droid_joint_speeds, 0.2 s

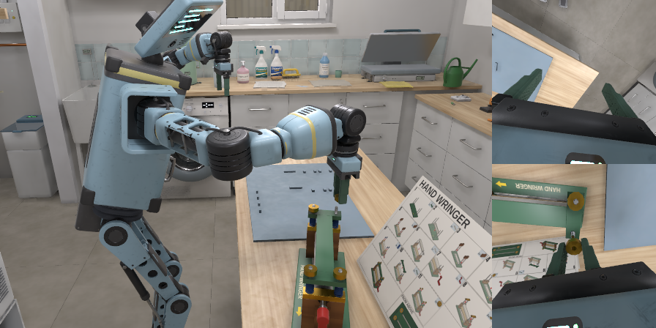R joints 101 73 -76 84 -93 97 -159, 468 -540 211, 0 0 -100, 19 98 0, 27. L joints 123 63 -79 117 -72 108 -122, 388 304 335, 0 1 -100, 0 100 1, 110. Torso joints 469. Base. Camera -56 -1338 689, 29 88 -38, 95 -32 -1

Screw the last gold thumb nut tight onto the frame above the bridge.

[-0.04, 0.05, -0.01, 0.07, 0.01, -0.04, 0.02, 1.00, 0.00, 0.00, 0.00, 0.00, 0.00, 0.00, 0.00, 0.00, 0.000, 0.000, 0.000, 0.00]
